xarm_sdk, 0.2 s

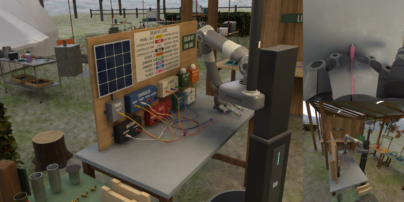R 452 -252 13, 5 -43 -90, -94 -32 11, 21, tips 0 -23 158, 30 124 157, 0 21 160, -30 124 157. Base. Camera -923 1364 851, 78 -53 -33, -57 -82 -4
arm.set_servo_cartesian([451.9, -251.9, 12.7, 173.4, -24.9, -68.2])
arm.set_gripper_position(116)
arm.move_thumb(0.0, -23.2, 157.6)
arm.move_index(30.3, 124.4, 157.2)
arm.move_middle(0.0, 20.9, 160.1)
arm.move_ring(-30.3, 124.4, 157.3)
base.move(0.0, 0.0, 0.0)

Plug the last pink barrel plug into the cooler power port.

arm.set_servo_cartesian([451.4, -252.8, 6.6, 173.4, -24.9, -68.1])
arm.set_gripper_position(117)
arm.move_thumb(0.0, -23.7, 157.8)
arm.move_index(30.3, 124.4, 157.3)
arm.move_middle(0.0, 21.5, 160.8)
arm.move_ring(-30.3, 124.3, 157.4)
